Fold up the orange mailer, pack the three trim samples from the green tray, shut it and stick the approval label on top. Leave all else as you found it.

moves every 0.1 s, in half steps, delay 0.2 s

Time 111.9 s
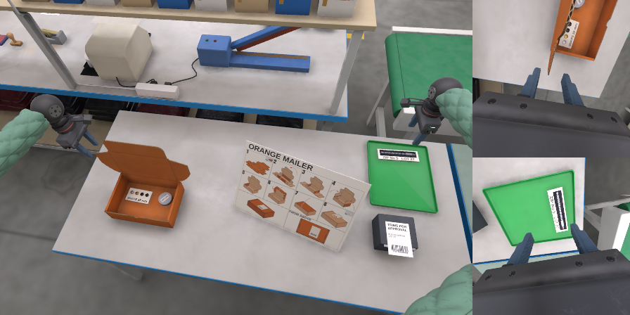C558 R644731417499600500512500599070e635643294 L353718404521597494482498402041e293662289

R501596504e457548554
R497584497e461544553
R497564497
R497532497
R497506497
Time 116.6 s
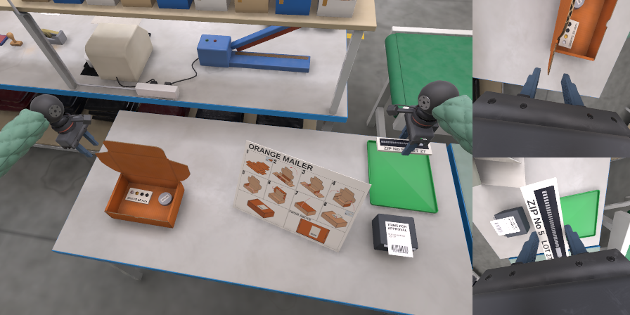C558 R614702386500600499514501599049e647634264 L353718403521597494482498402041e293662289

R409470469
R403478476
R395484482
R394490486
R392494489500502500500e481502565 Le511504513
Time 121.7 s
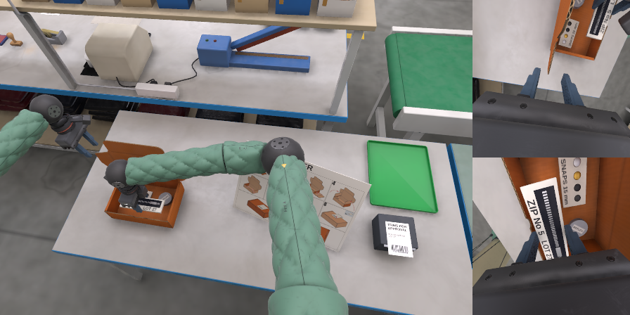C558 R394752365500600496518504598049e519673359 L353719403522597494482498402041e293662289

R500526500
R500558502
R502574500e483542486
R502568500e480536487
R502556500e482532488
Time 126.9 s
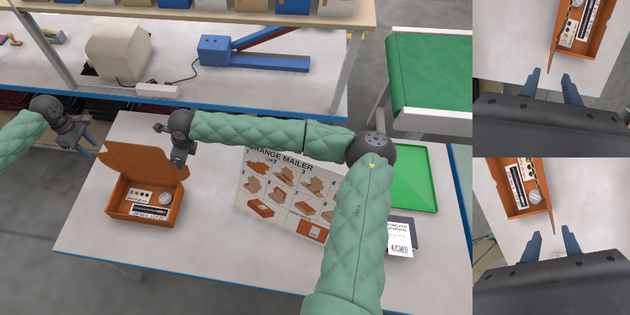C558 R436718388478597503518502598039e568656348 L352719403522597494482498402041e292662288

R491496514500498500500 L488496506502496500500 B491507492
R490496516500496500500 L488496506500496500500 B490508492
R492496519500496500500 L488496508500496500500 B489509491
R490498518500496500500 L488496508500496500500 B489509490
R489498520502496500500 L488496508500496502500 B488509489
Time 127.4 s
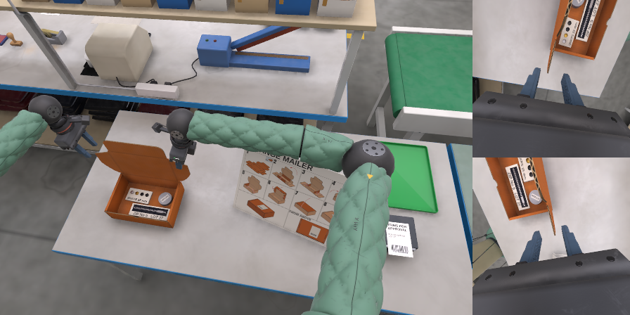C558 R435718388478597502518502598039e566657342 L352719403522597494482498402041e292662288

R489496522502496500500 L486496509500496502500 B488510489
R488496524500496500500 L486496509500494500500 B487510489
R487496522500494500500e464502514 L484496509 B487510489
R487496520e464502514 L486496507502496500500 B487510489
R487496522500496500500e466504513 L486494509502494500500 B487510489
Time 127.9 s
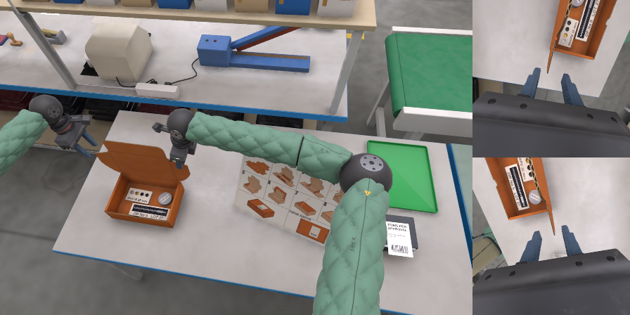C558 R435718388478597502518502598039e562657332 L352719403522597494482497402041e292662288

R489498522500494500500 L486496509 B488510489
R489498522 L486496509500496500500 B488510489
R489498522502496500500 L486498509500496500500 B487510490
R487498520502496500500 L487496505500496500500 B488509490
R488496518500496500500 L487494505500496502500 B489509490
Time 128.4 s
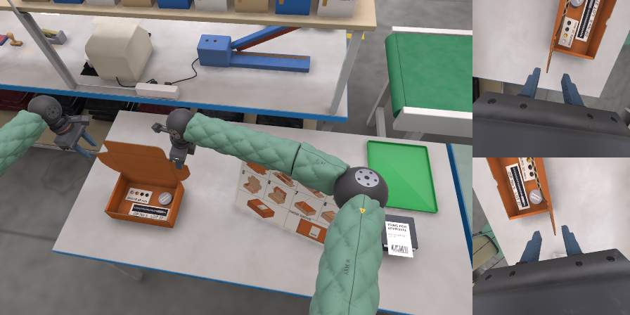C558 R435718388478598502518502598039e557656323 L352719403522597494482498402041e292661287

R492496517500496500500 L488496508500496502500 B489509491
R492496517 L490498506500496500500 B490508492
R490496516500496500500 L490496506502496500500e518496519 B491507492
R491496512 L490496506502496500500e519500517 B492506493
R495498511502498502500 L493494505e521504517 B493506493
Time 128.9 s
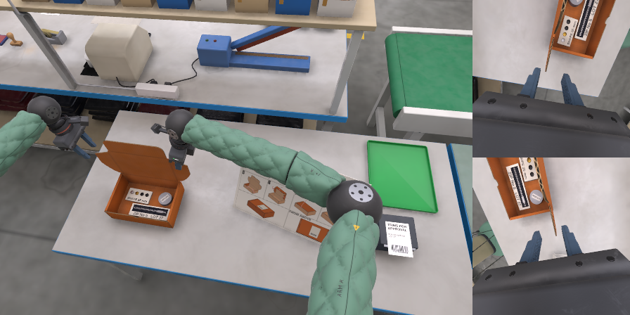C558 R435718388478598502518502598039e552656315 L351719402522597494482497402041e292661287

R496498509502498502500 L496496501500498500500 B493505494
R496496507500498500500 L496494501500498500500 B494504496
R497496505 L496496501 B496504497
R497496503 B497503497
R500498502 L500498500
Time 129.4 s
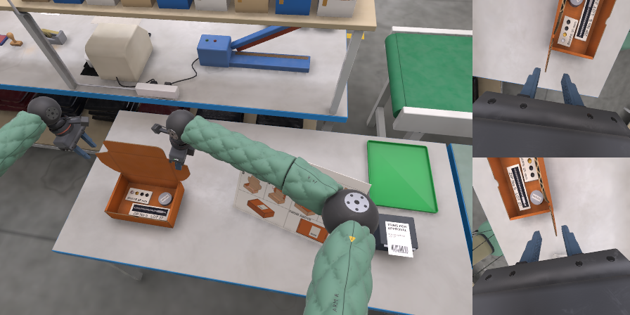C558 R435718387477597502517502599039e549656310 L351719402522597494483498402041e291660286

hold
L502494498
hold
hold
L501496496500498500500
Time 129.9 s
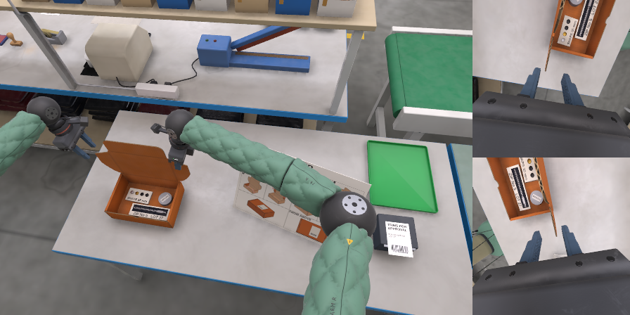C558 R434718388478597502518502598039e548656309 L351719402522597494482498402041e291660286

hold
hold
hold
R510496502 L516494504
R513502505502500500496 L527498508502502500494
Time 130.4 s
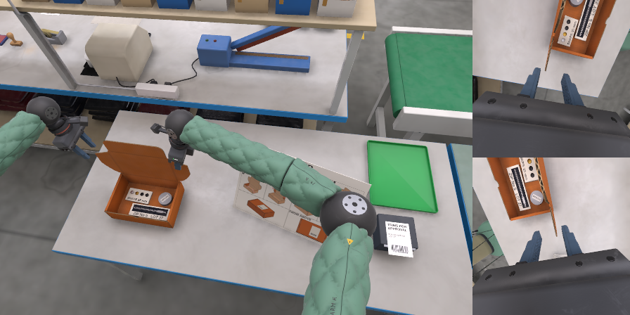C558 R434718387478597502518502598039e548656309 L351719402522597494483498401041e291660286

R505530503 L528526502
R492558500500500500491 L521556497502500500489
R486556499 L513558495
R490544500500502500495 L510544494500500500495
R494522499 L507520495
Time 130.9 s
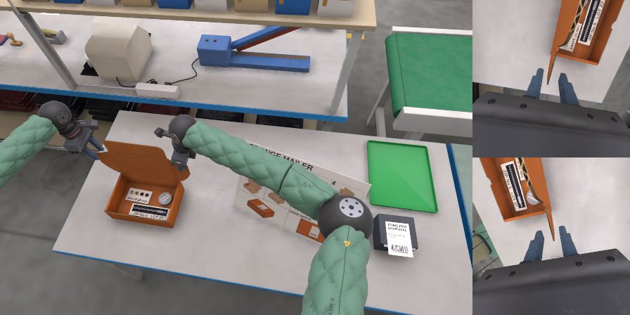C558 R434728389478597502518502598030e546662308 L356728403522597495482499402030e295665288

R501506496502500500475 L505504495500500500475
hold
R505494497500500500500 L503492497
R502494498
R500496498500502500500 L500496498500498500500
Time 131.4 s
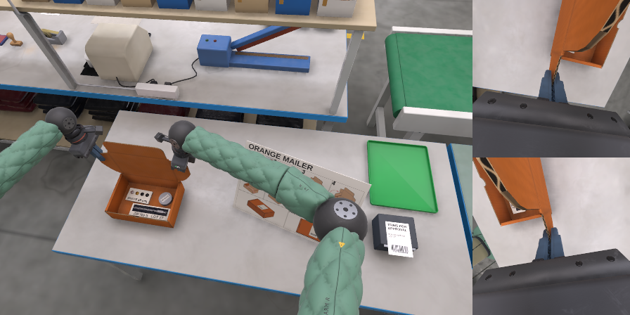C558 R433731389477597503518501598002e545663308 L357731402522597495482499402002e295667288

R500498492500516500500e487500505 L499498494500484500500
R499498487500530500500 L501498488500470500500
R497496485500536500500 L502496484500464500500e498504498
R497496485500536500500 L502496484500464500500
R495496485500538500500 L504496484500462500500
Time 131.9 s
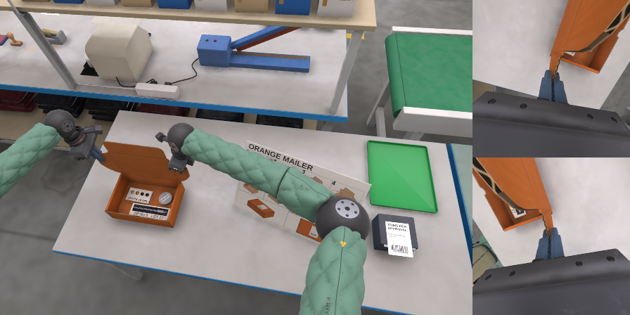C558 R433732387478597506533501595002e546662308 L357732401522597498497499400002e293667286

R494498488500538500500 L504496484500462502500
R494498488500538500500 L506496485500462502500
R494496488498538500500 L507496485500462500500
R492496488498538500500e478504507 L507496485500462500500
R491496488500536500500 L507496485500464500500
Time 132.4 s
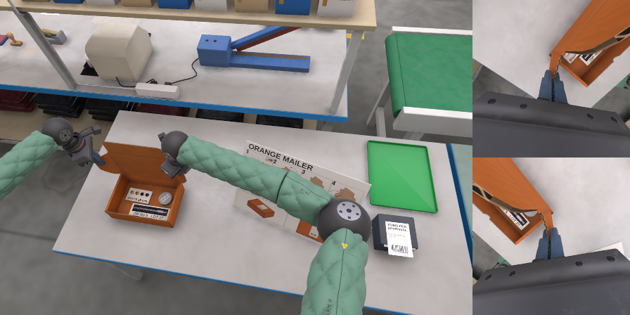C558 R431732384482597513564501577002e547664307 L358731398521598506532499405002e288667281

R490496490500536500500 L509496486500464500500
R490498490500536500500 L511496488500464502500e509502506
R490498491500538500500 L511496488500462502500
R488496491500538500500 L511496488500462500500
R487498493500536500500 L511496488500464500500
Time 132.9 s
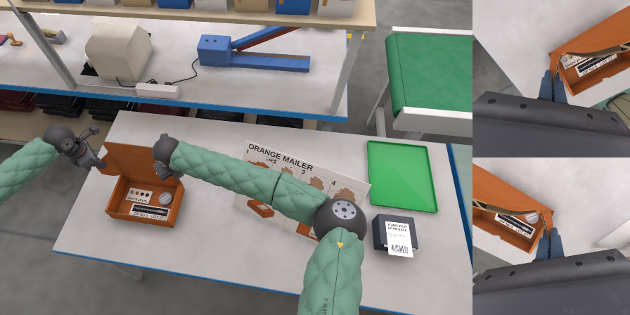C558 R429731382488598518586501550002e545664308 L359731395517598513563499422002e285667278

R487498493500536500500e465508510 L513496489500464502500
R489496493498536500500 L515496489500464500500
R489496495498536500500 L514496491500464500500
R489498495500536500500 L514496491500464500500
R489498495500536500500 L514498491502466500500e517508514
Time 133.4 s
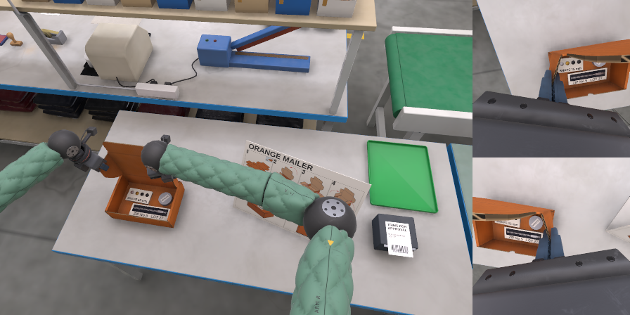C558 R425731381496598521599500516002e540665310 L362731392511598518587499450002e284668277

R485500493506534499500 L513498487506466499500e509508506
R487502487513532499500 L512502482513468497500
R487508476523524497500 L506508475522476495500
R488512471530514497500e490510500 L501512467530486493500
R491516467534506495500 L498516465534494494500
